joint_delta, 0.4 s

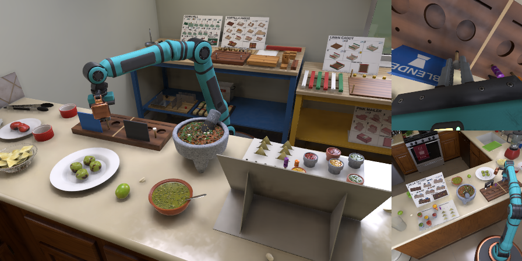R joints 11 11 81 0 88 -68, 761 -143 92, -1 0 -100, -84 55 0, 15. Base. Camera 1301 983 738, -60 -59 -54, -68 73 -5

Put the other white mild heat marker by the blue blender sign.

R499499503502495501485 B500500500
